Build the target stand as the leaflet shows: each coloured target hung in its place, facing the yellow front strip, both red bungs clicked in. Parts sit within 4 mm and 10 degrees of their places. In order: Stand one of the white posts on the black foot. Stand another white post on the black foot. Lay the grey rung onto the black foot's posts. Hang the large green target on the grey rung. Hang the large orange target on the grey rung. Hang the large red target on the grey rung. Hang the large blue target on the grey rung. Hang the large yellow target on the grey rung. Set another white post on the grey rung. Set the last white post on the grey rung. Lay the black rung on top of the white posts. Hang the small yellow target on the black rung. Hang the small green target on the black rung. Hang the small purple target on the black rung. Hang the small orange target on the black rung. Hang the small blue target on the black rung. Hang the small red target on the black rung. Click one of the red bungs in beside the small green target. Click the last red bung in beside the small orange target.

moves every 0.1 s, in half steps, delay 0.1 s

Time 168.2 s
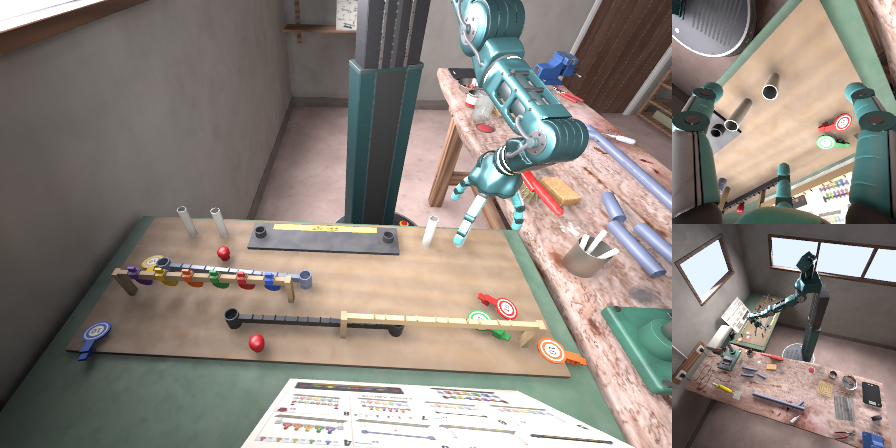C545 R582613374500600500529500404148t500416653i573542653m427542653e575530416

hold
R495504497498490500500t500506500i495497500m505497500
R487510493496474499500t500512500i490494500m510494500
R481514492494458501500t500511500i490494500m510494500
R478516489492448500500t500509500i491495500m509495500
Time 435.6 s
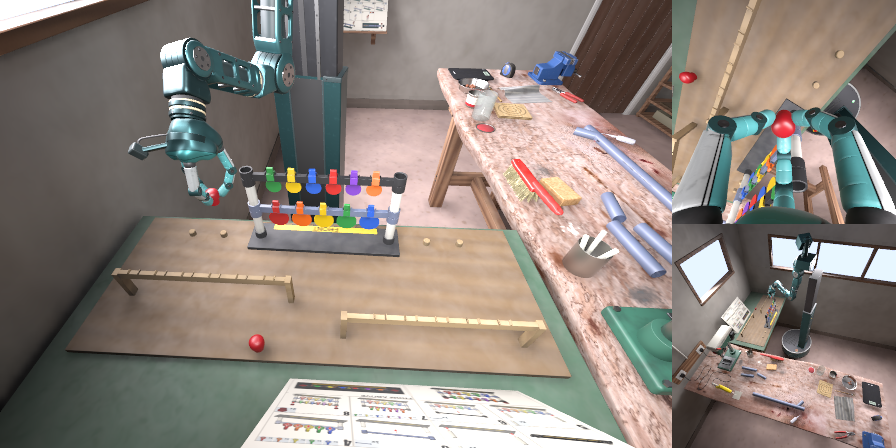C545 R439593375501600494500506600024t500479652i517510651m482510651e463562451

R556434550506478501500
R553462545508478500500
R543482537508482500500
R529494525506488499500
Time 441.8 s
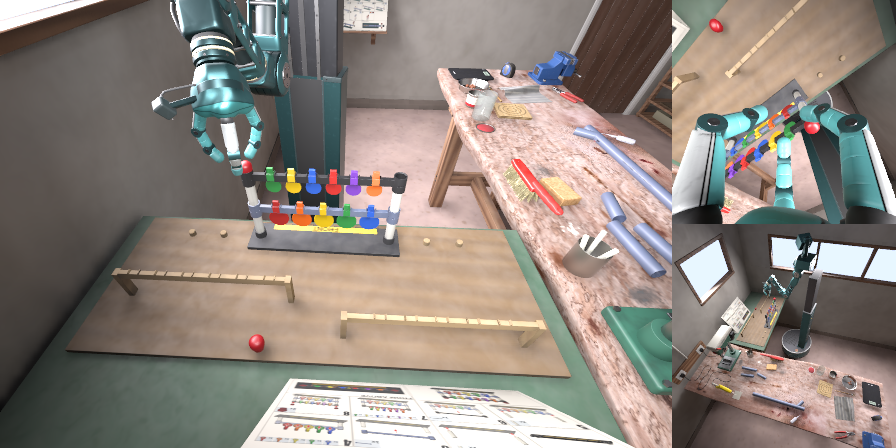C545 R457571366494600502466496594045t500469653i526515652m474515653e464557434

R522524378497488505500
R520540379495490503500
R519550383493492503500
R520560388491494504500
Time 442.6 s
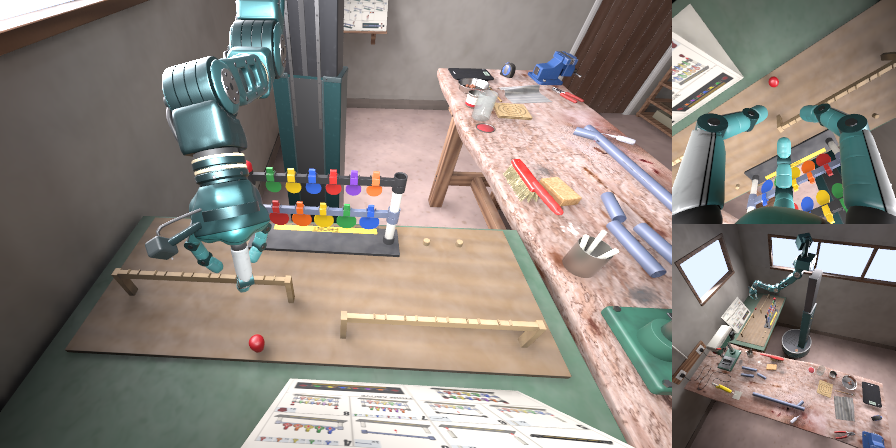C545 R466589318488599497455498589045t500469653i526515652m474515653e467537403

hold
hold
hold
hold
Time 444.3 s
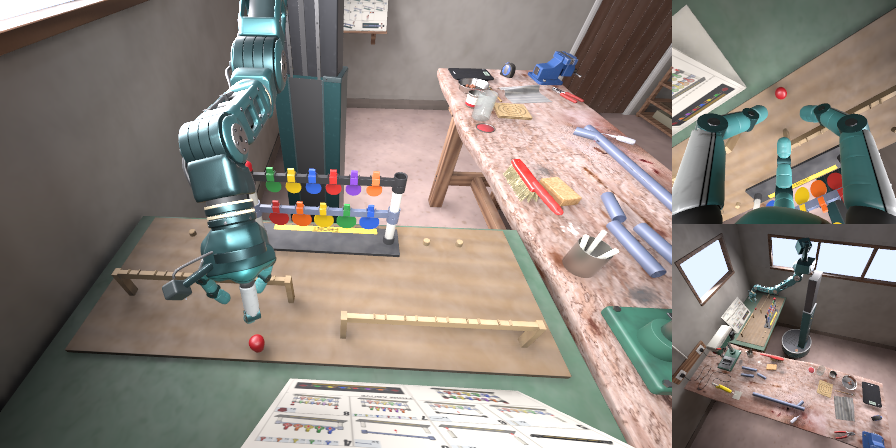C545 R466604315488599494455500589045t500469653i526515652m474515653e468543400

R500542500e500546502
R500544500e500546502
R500546500e500546502
R500546500e500546502
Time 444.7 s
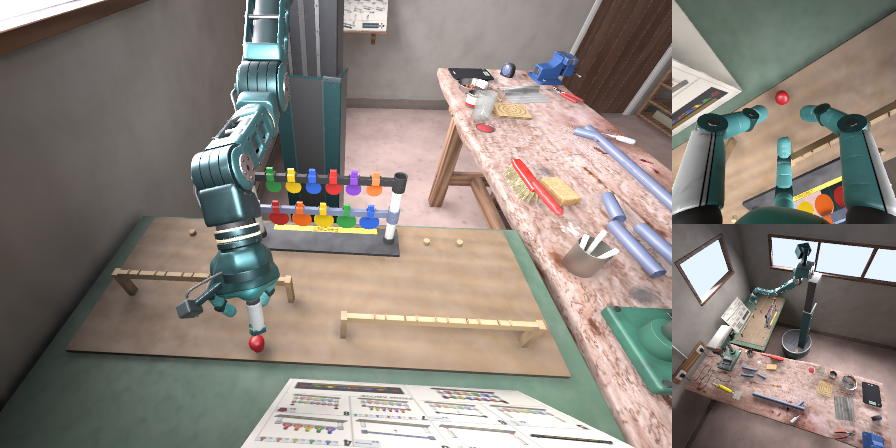C545 R466614315488599494455500589045t500469653i526515652m474515653e468553400

R500544500e500546502
R500542500e500546502
R500534500e500546502
R500522500e500536502
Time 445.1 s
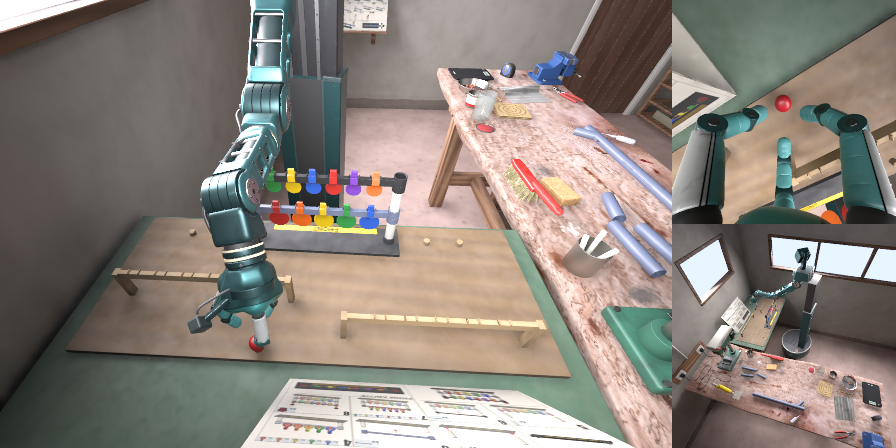C545 R466623315488599494455500589045t500469653i526515652m474515653e468563400

Re500514502
hold
hold
hold
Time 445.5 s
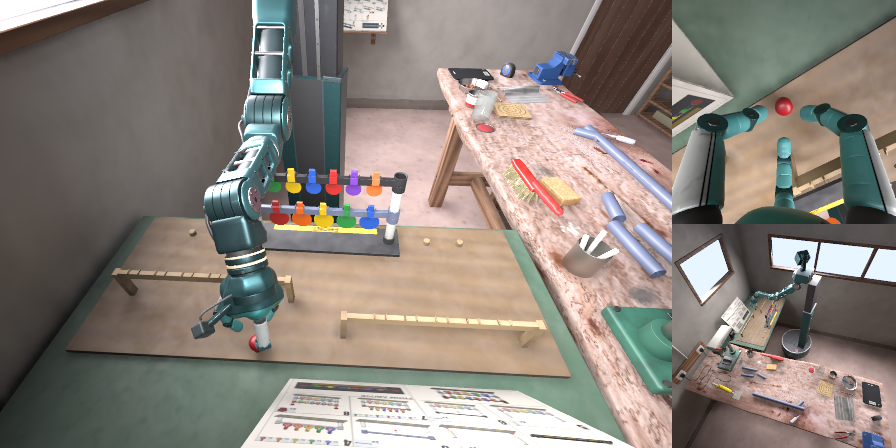C545 R466626315488599494455500589045t500469653i526515652m474515653e468568400

hold
R496524499
R494546499
R494548499
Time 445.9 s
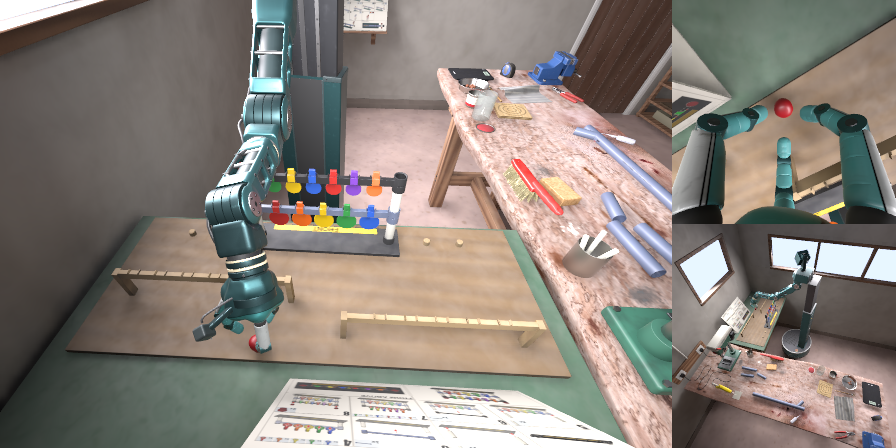C545 R466630315488599494455500589045t500469653i526515652m474515653e468567400

R497540497
R497530497
R496522499
hold
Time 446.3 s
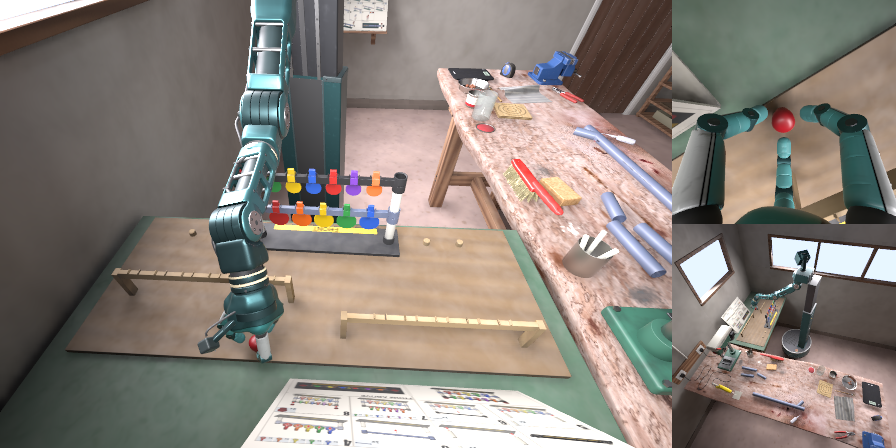C545 R465637315488599494455500589045t500469653i526515652m474515653e467565398

hold
R500500500
hold
Rt500503500i498499500m503498500
Rt500509500i493496500m508496500
Rt500512500i490494500m510494500
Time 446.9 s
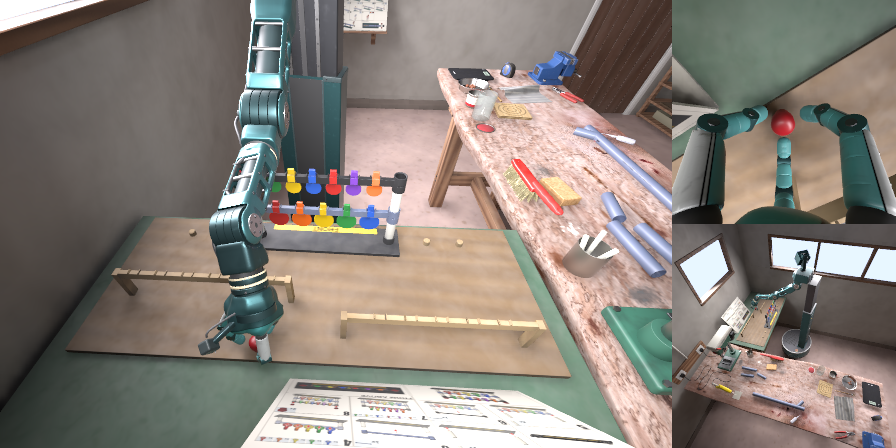C545 R465638315488599494455500589044t500470653i526515652m474515653e467564397

Rt500503499i497498499m503498499
Rt500507497i492495496m509495496
Rt500504499i497498499m504498499
Rt500509498i491495497m510494497
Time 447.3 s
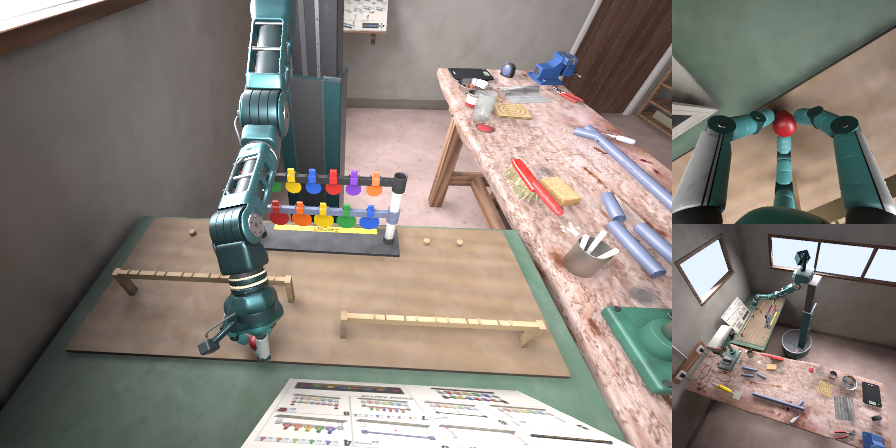C545 R465638314488599494455500589027t500478652i519511651m481511652e467564397

Rt500512496i485491494m515491493
Rt500513494i483490492m517490491
R500492500
R500482500i484491492
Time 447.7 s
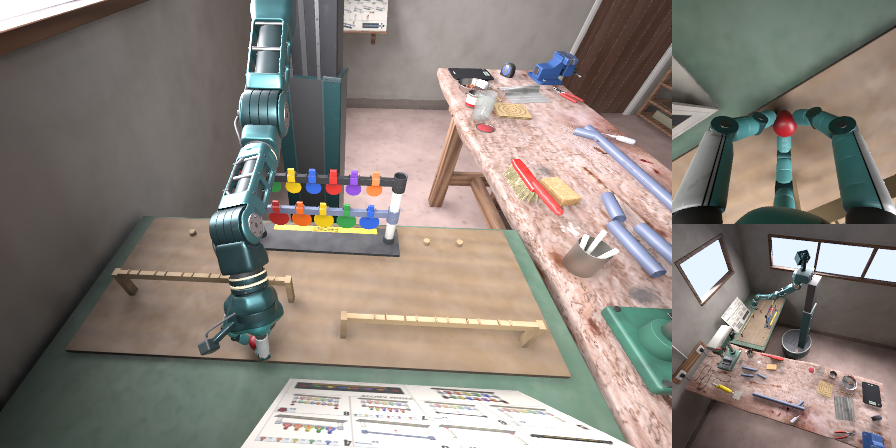C545 R465638314488599494455500589024t500480652i518510652m483510652e467564397

R500478500
R500478500
hold
hold
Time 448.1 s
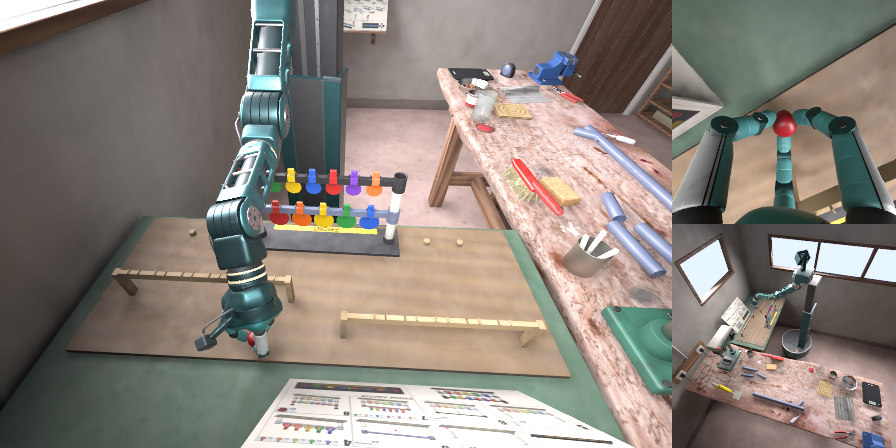C545 R465634314488599494455500589024t500480652i518510652m483510652e467566399

R500500500
hold
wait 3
R502498500
hold
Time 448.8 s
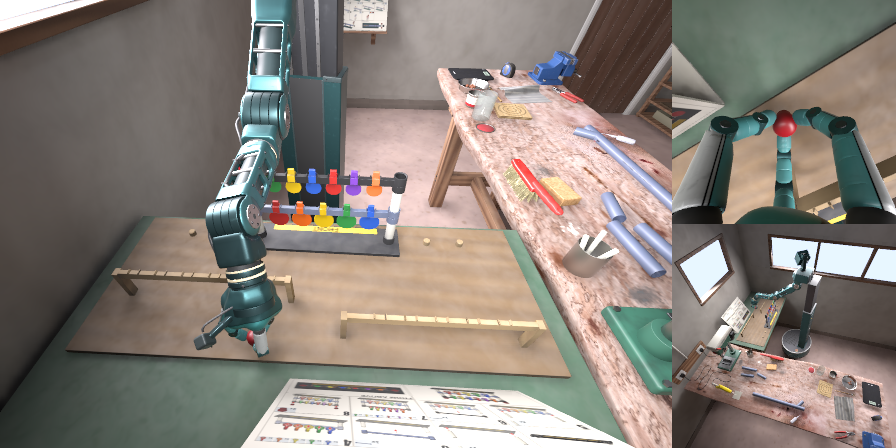C545 R465634314488599494455500589024t500480652i518510652m483510652e467566399

R500500500
hold
hold
R500496500
R500484500e502486502
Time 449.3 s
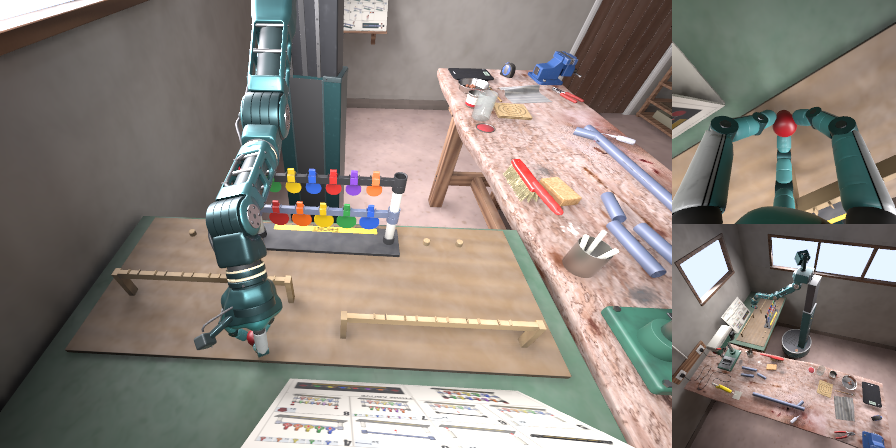C545 R465633314488599494455500589024t500480652i518510652m483510652e467566399

R500468500e500470502
R500454500e502464502
R500454502e501466504
R500460500e502464502
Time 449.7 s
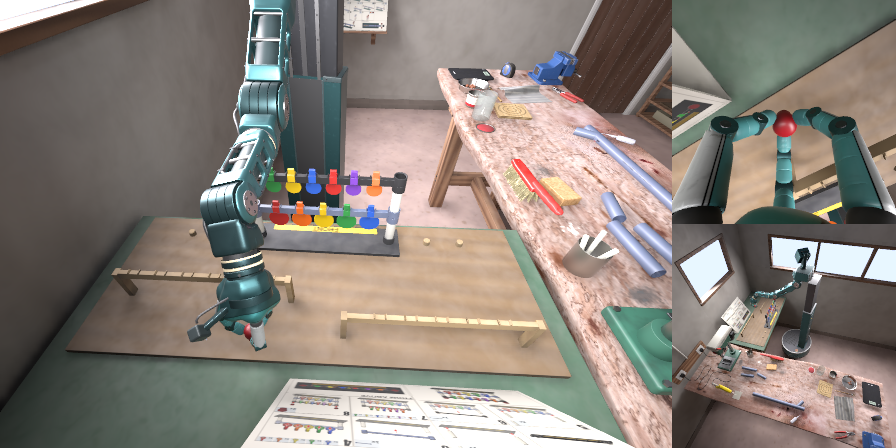C545 R465626314488599494455500589024t500480652i518510652m483510652e467561399

R500464500e500464502
R500466500e500464502
R500466500e500464502
R500466500i484492492m517492491e500464502
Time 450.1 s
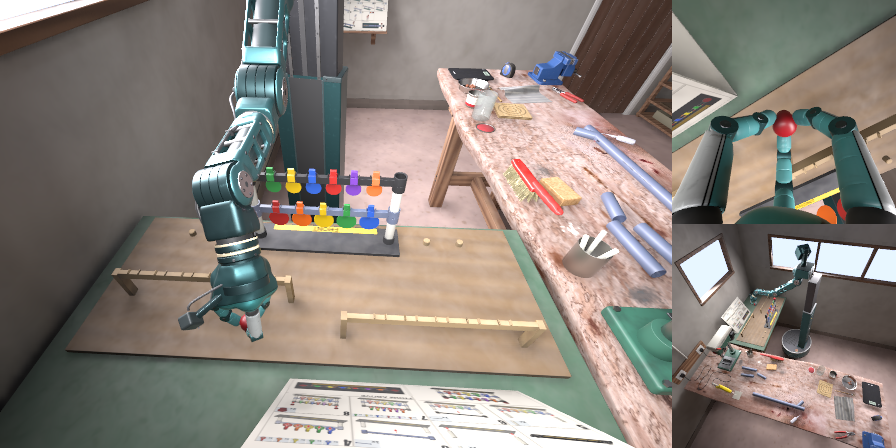C545 R465618314488599494455500589024t500480652i518510652m483510652e467553399

R500464500i484492492m517492491e500464502
R500470500i484492492m517492491e500462500
R500484500i484492492m517492491e500468500
Ri484492492m517492491e500484500
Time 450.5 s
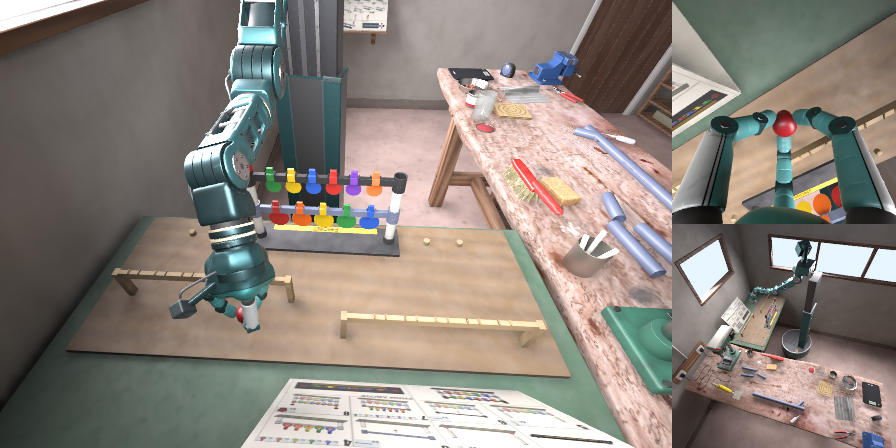C545 R465611314488599494455500589024t500480652i518510652m483510652e467545399

Ri484492492m517492491
Ri484492492m517492491
Ri484492492m517492491
R502498500i484492492m517492491
R523488518500492500500i484492492m517492491
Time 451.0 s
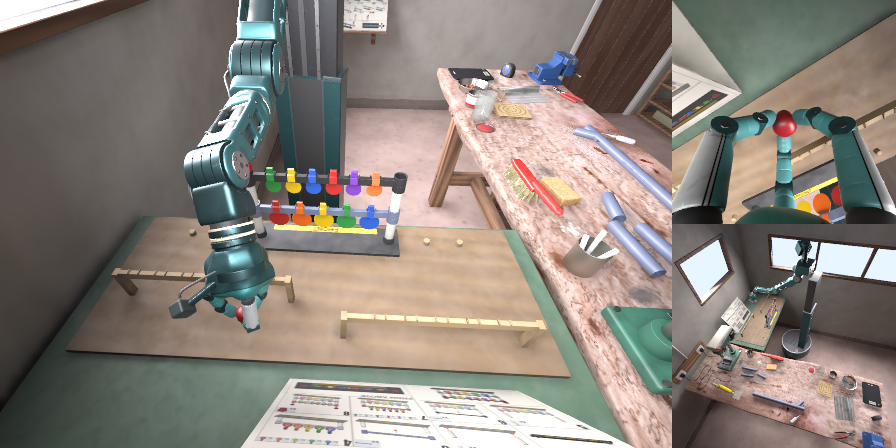C545 R465611314488599494455500589024t500480652i518510652m483510652e467543399

R549476538502484500500i483492492m517492491
R569464559504480501500i483492492m517492491
R580456570504476501500i483492492m517492491
R587454577502474500500i483492492m517492491
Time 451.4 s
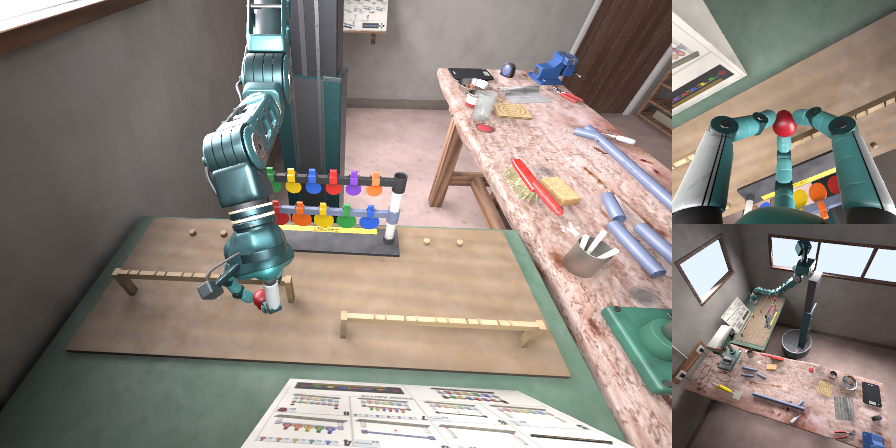C545 R474606321488599494446499584024t500480652i518510652m483510652e471551406

R589452578500474498500i483492492m517492491
R588452580500474498500i483492492m517492491
R586454581502474498500i483492492m517492491
R585456583502474498500i483492492m517493491
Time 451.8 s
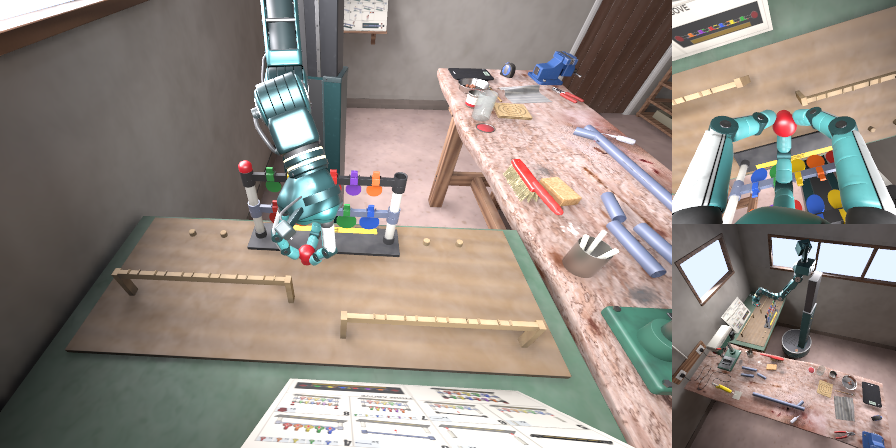C545 R493596338490599491431500572024t500480652i518510652m483510652e477561418

R585456583500474498500i483492492m517493491
R585458585500472498500i483492492m517493491
R585462585500472498500i483492491m517493491
R585466587500474498500i483492491m517493491
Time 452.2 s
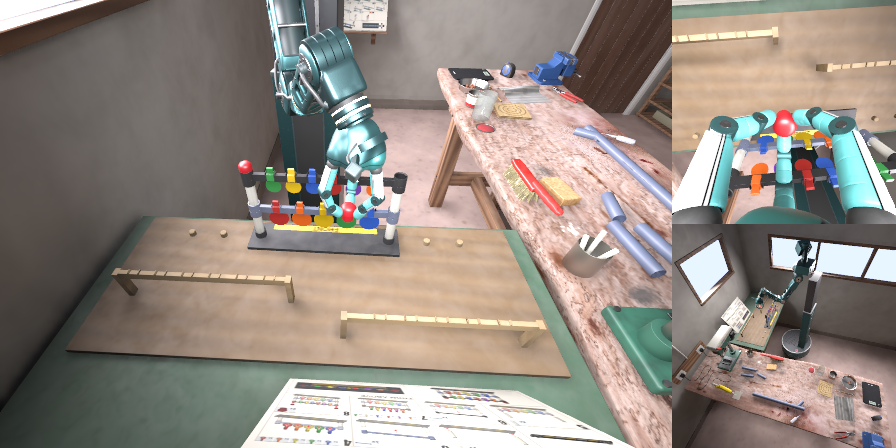C545 R511586356493599488418501557024t500480652i518510652m483510652e483565426

R584472589500474500500i483492491m517493491
R576480581500476500500i483493492m517493491
R562486568500480498500i483493492m517493491
R548492552500484498500i483493492m517493491
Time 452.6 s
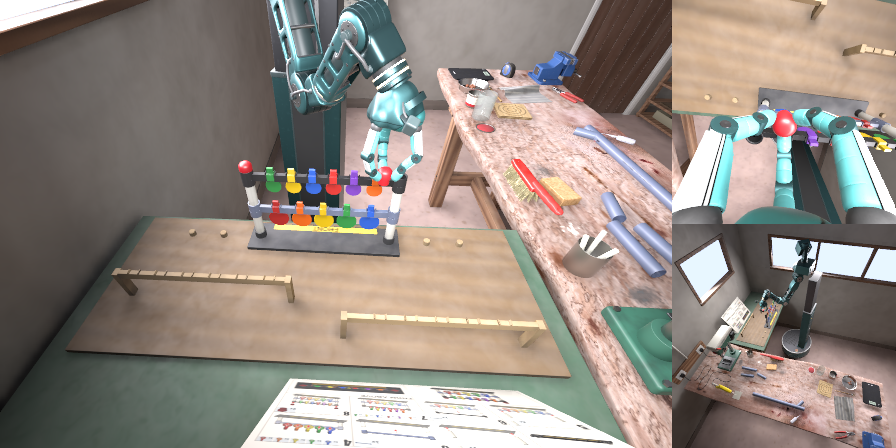C545 R528580375495599486409501541024t500480652i518510652m483510652e489567433

R534498539500488498500i483493492m517493491
R521500523500492500500i483493492m517493491
R513500513i483493492m517493491
R508500508502498498500i483493492m517493491
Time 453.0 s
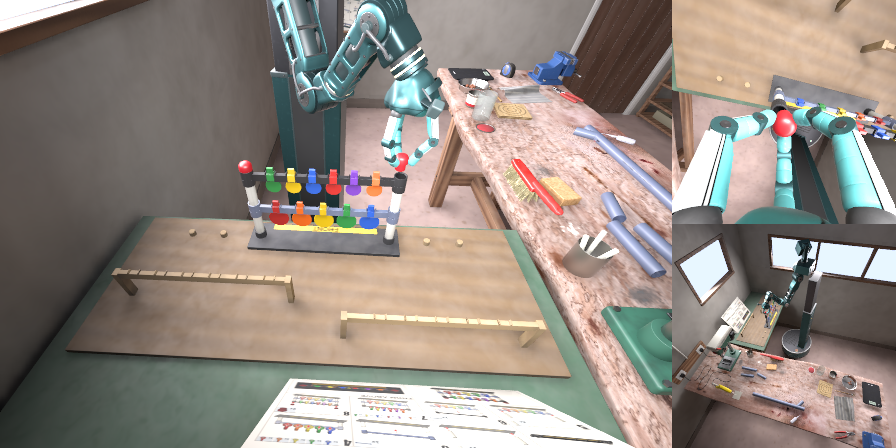C545 R537579383497599485405502532024t500480652i518510652m483510652e492567436

R505500505i483493492m517493491
Ri483493492m517493491
Ri483493492m517493491
Ri483493492m517493491
Ri483493492m517493491
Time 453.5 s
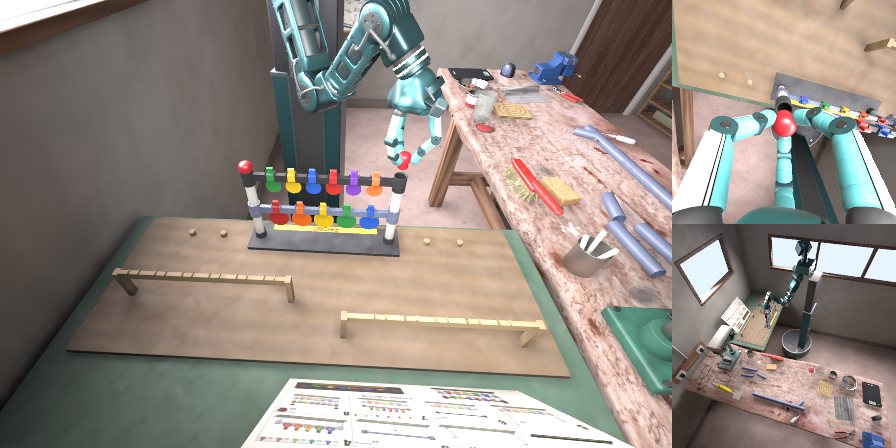C545 R538579385498599486405502531024t500480652i518510652m483510652e492567437

Ri483493492m517493491
Ri483493492m518493491
Ri483493492m518493491
R500510498i483493492m518493491
R499520496502500500500i483493492m518493491
R498524498i483493492m518494491
R500520498i483493492m518494491
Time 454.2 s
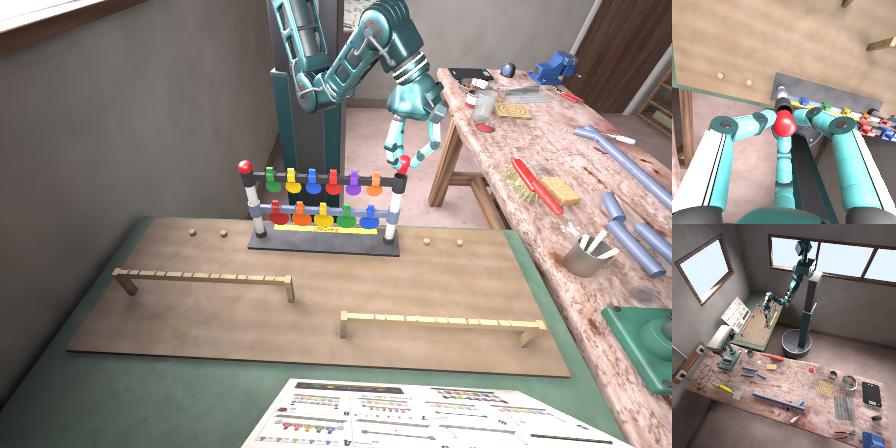C545 R538582384498599487405502531024t500480652i518510652m483510652e492568437

R500518500i483493492m518494491
R500518502i483493492m518494491
R500512502i483493492m518494491
Ri483493492m518494491
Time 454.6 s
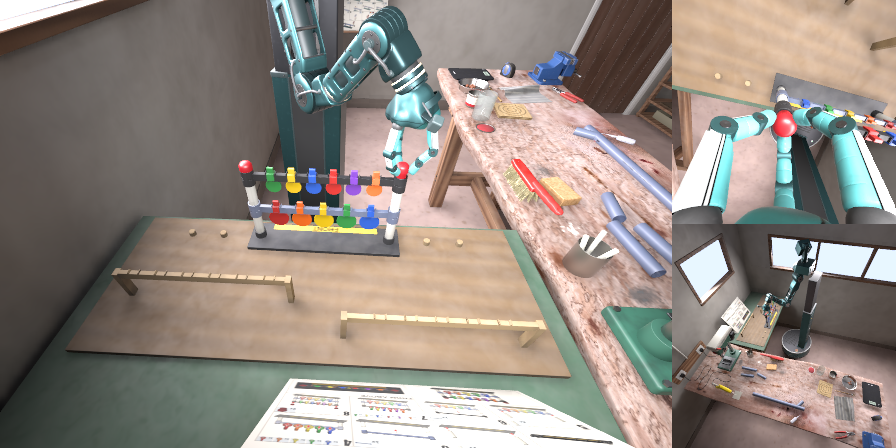C545 R538586384498599487405502531023t500481652i518510652m483510652e490569439

Ri483493492m517494492
Ri483493492m518494492
Rt500510496i485494494m515495493
R500506500t500504498i494498497m507498497
Rt500499500i501500500m499500500
R500508500t500499500
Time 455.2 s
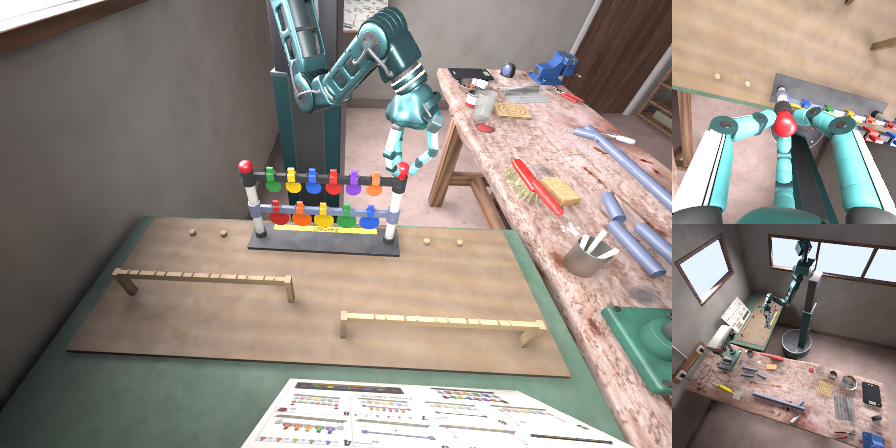C545 R538586384498599487405502531024t500480652i518511652m483510652e490569439

R500508500t500498500i501501500m499501500
R500506500504500501500t500498500i501501500m498501500
R498502498511500498500t500495500i503502500m495503500
R499506496515500495500t500490500i509505500m491505500
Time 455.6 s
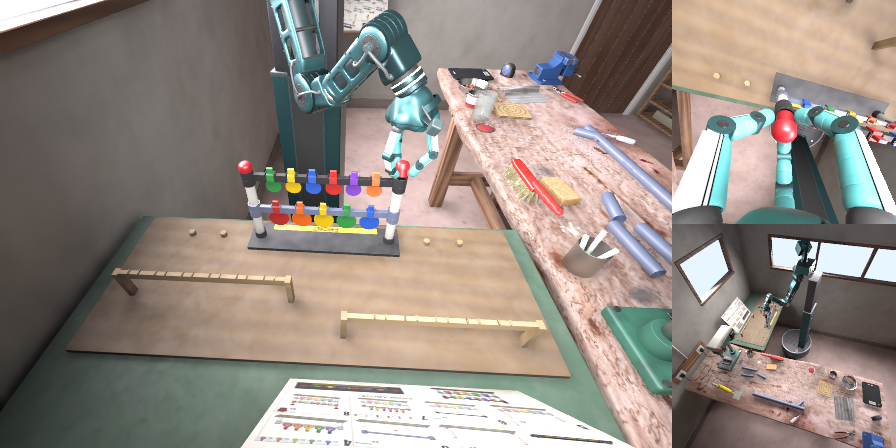C545 R538587384497599488405501531028t500478652i520512652m481511652e490569439

R499516496519500496500t500488500i510506500m489506500
R498544498515500497500
R500572498
R500576502
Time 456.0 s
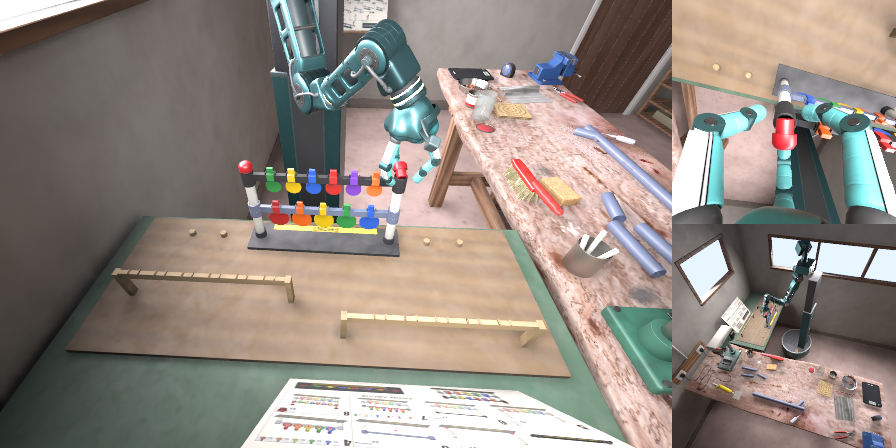C545 R538592384500600500405500531051t500466652i529517652m471517652e489568436

R500560502
R500542502
R500528500
R500522500
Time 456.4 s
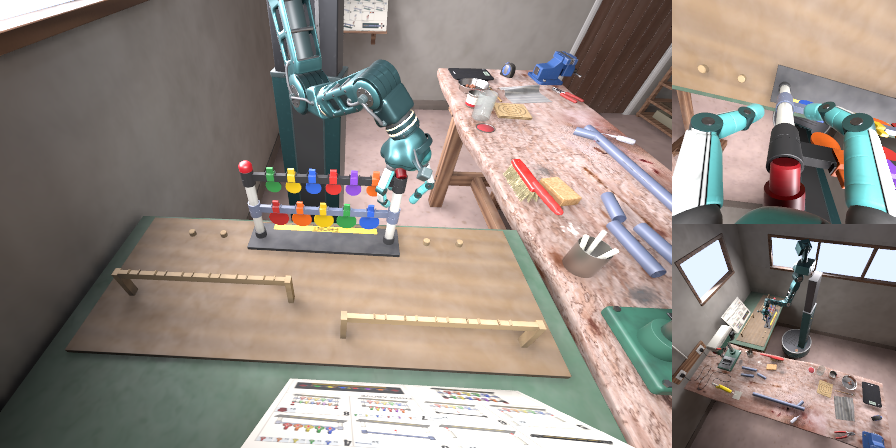C545 R538605384500600500405500531055t500465652i531518652m469518652e486570441

R500516500
R500516500
R500522500
R498526500
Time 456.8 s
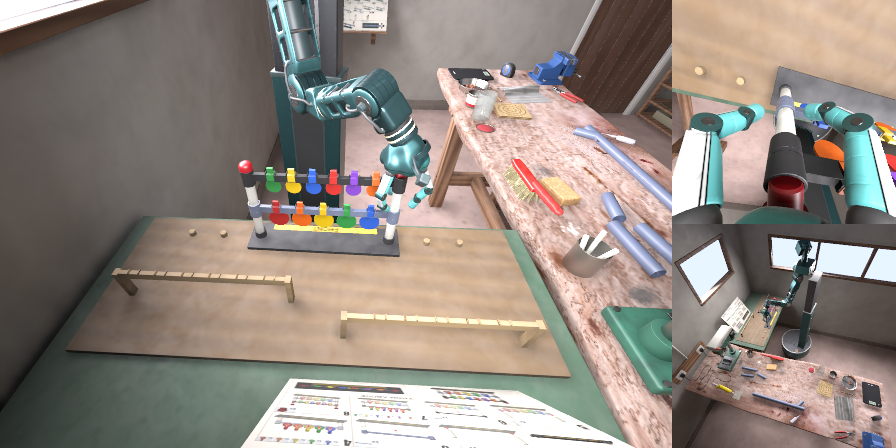C545 R538608384501600500405501531055t500465652i531518652m469518652e486570442

R498532500
R498536500
R498540502
hold
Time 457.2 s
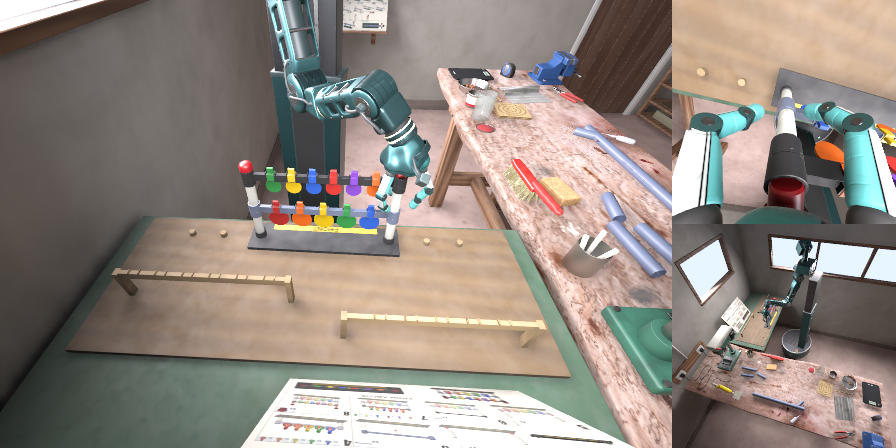C545 R538608383502600499405502531055t500465652i531518652m469518652e486570441

R495540503
R495534503
R496524501
R496522501
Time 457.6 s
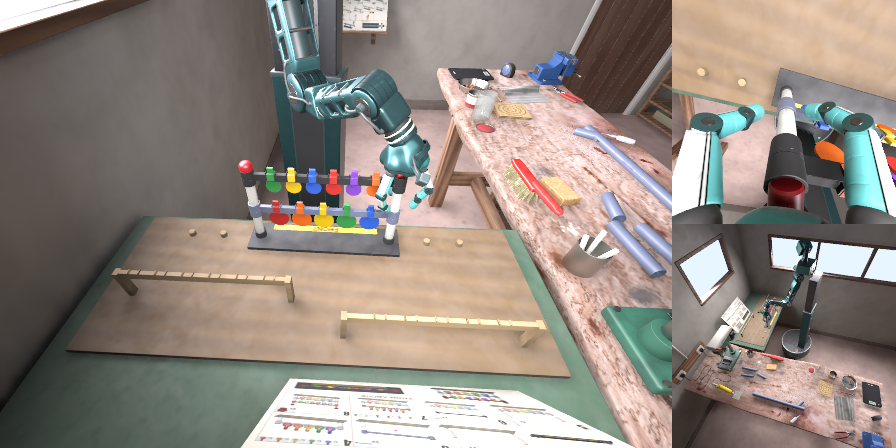C545 R538608384502600499405502531055t500465652i531518652m469518652e486570441

hold
hold
R498528502
R498532502
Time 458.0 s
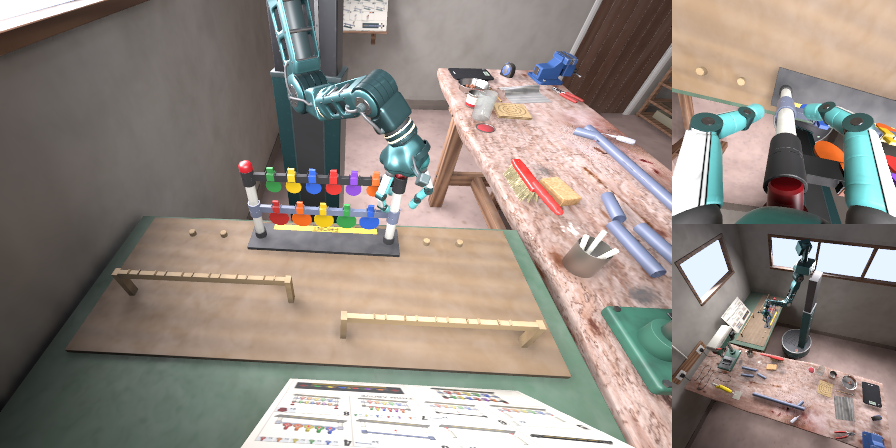C545 R538608384501600499405501531055t500465652i531518652m469518652e486570442

R498538502
R498544502
R498544502
R498544502
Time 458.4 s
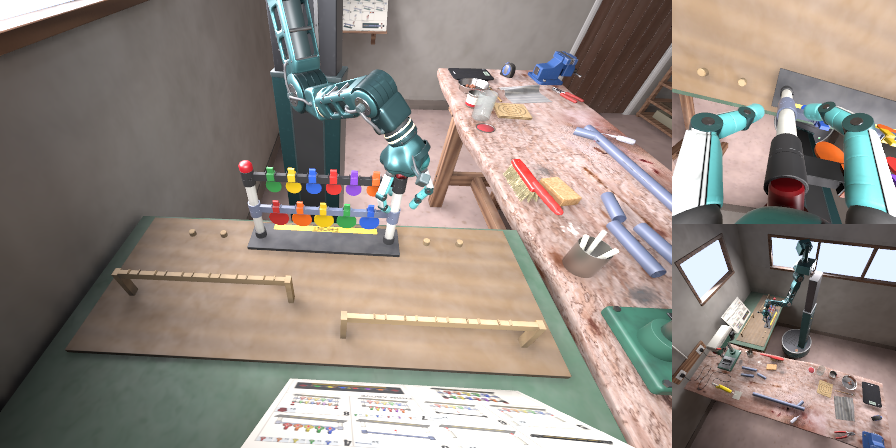C545 R538608383502600499405503531055t500465652i531518652m469518652e486570441

R497544503
R495544505
R493544503
R492542498
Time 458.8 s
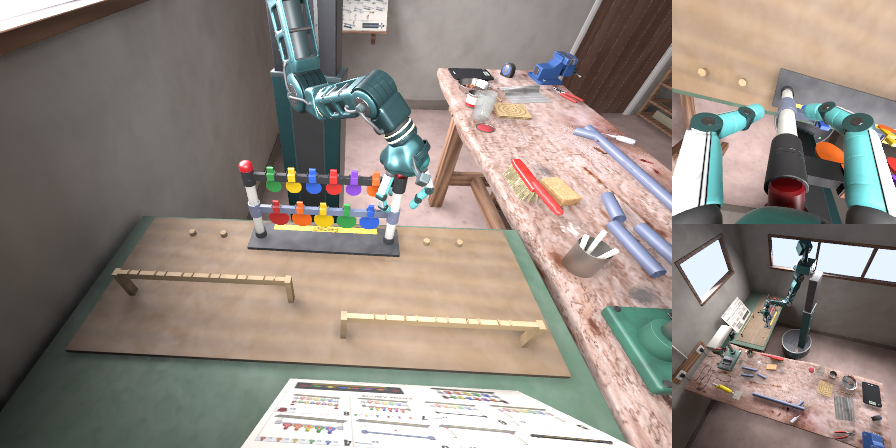C545 R538608384502600499405503531055t500465652i531518652m469518652e486570442

R494532501
R495524503
R497522503
hold
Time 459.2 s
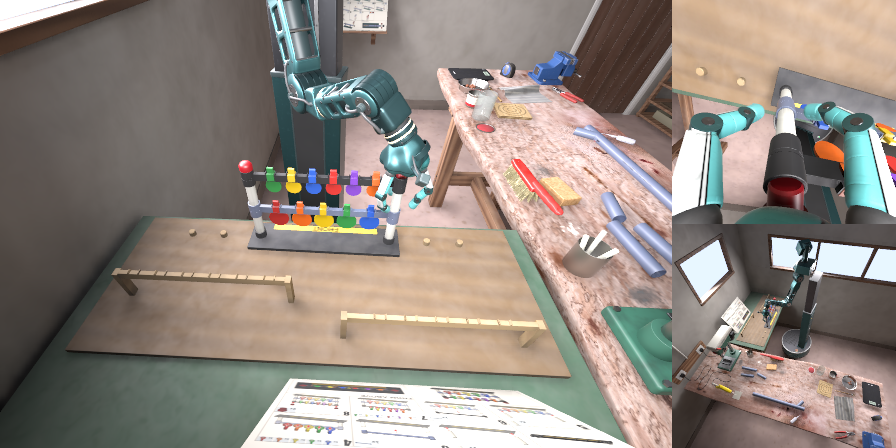C545 R538608384501600499405501531055t500465652i531518652m469518652e486570441

hold
R498528502
R498532500
R498540502
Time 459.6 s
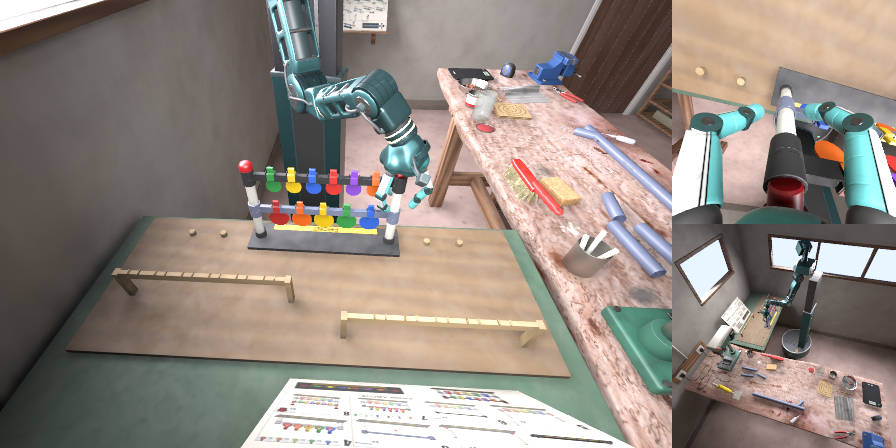C545 R538608384501600499405501531055t500465652i531518652m469518652e486570441

R498544502
R497546503
R497546505
R495546503
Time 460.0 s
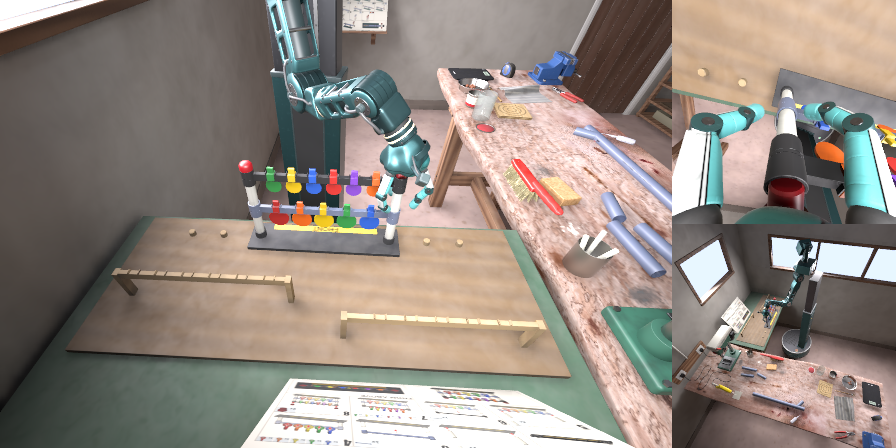C545 R538608383502600499405503531055t500465652i531518652m469518652e486570441

R491546502
R494546501
R496544499
R496534501
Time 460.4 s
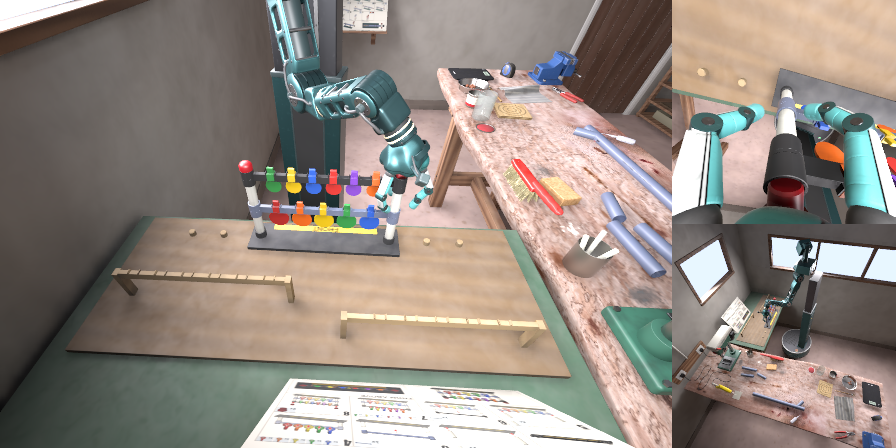C545 R538608383502600499405502531055t500465652i531518652m469518652e486570441

R495524503
R497522503
hold
hold
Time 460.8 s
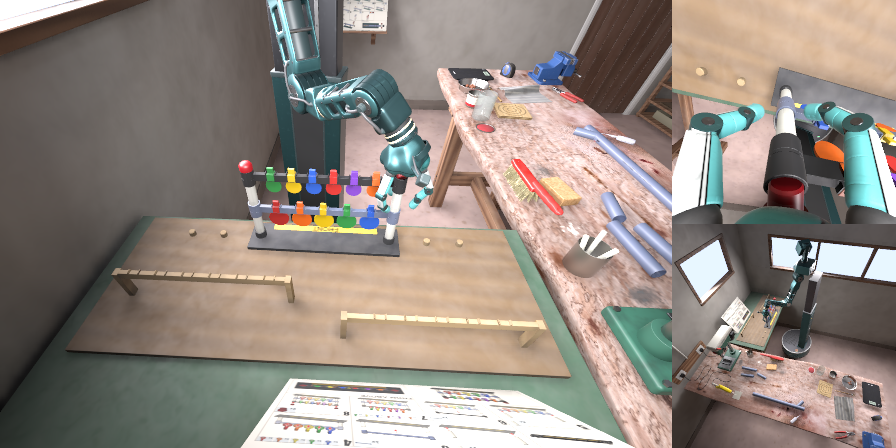C545 R538608383501600499405501531055t500465652i531518652m469518652e486570441

hold
hold
R498522500
R498520500t500494500i505503500m495503500
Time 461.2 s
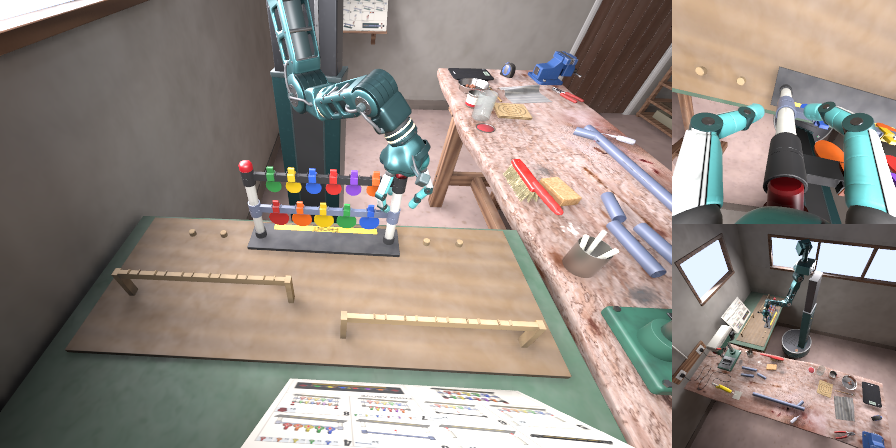C545 R538608384501600499405501531055t500465652i531518652m469518652e486570442

R498516502t500489500i510506500m490506500
R500512502t500487500i512507500m488507500
R500508502t500491500
R500504502
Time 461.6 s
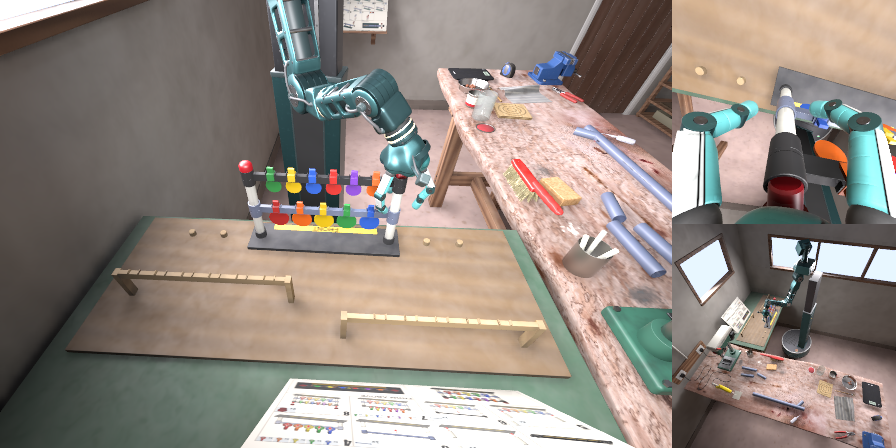C545 R538608384501600500405501531074t500455652i539522652m461522652e486570441

R500502502
R500500500
R500498500
R500492500
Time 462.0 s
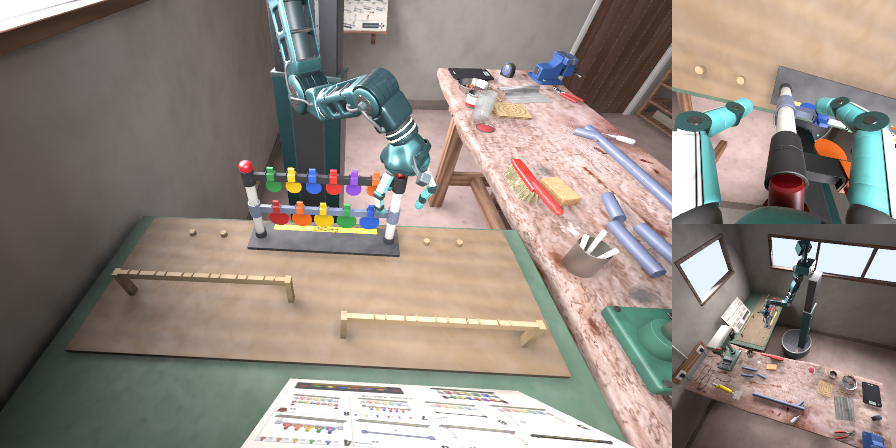C545 R538608384500600500405500531083t500450652i543525652m457525652e486570442

R502486500
R502480500
R500472500
R500462500
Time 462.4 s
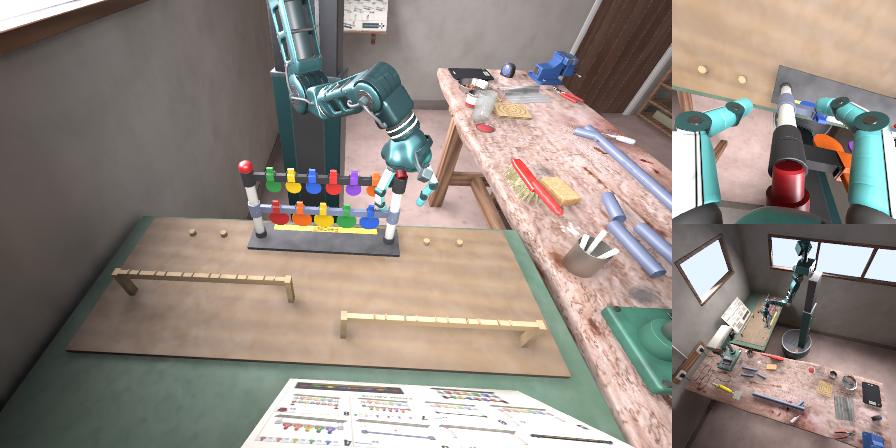C545 R538605384500600500405500531083t500450652i543525652m457525652e487570441

R500452500
R500444500
R500438500
R500438500
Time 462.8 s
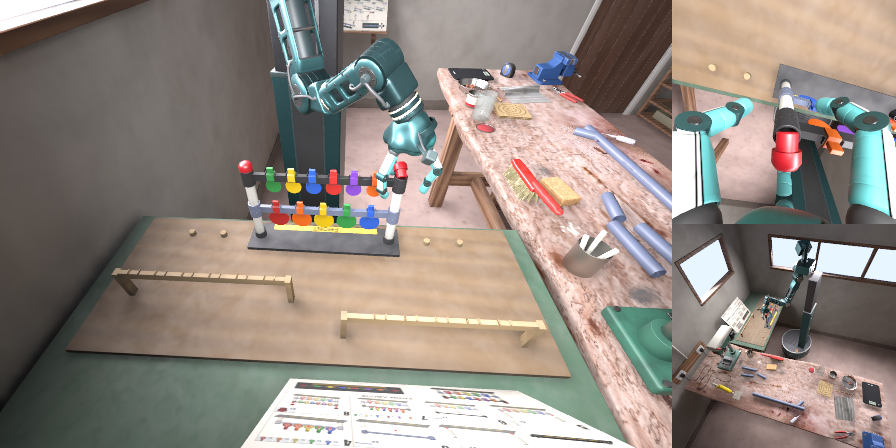C545 R538595384500600500405500531083t500450652i543525652m457525652e489569438

R500438500
R500442500
R500450500
R498466500
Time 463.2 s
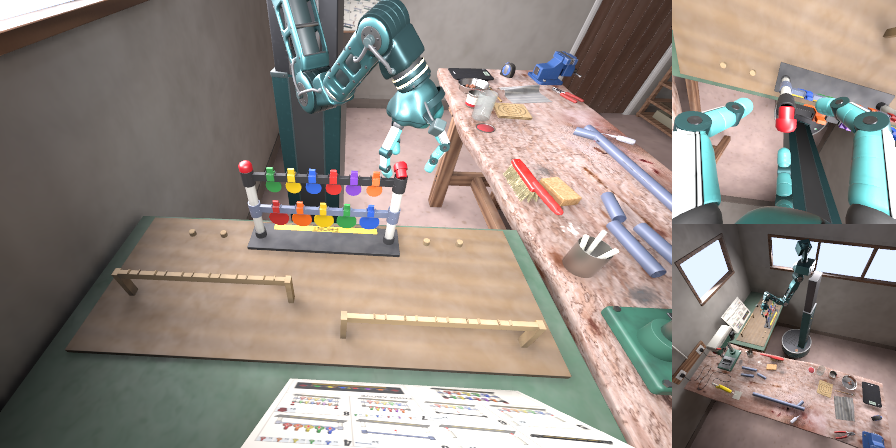C545 R538581384500600500405501531083t500450652i543525652m457525652e493565432

R498484500
R500496500
hold
hold
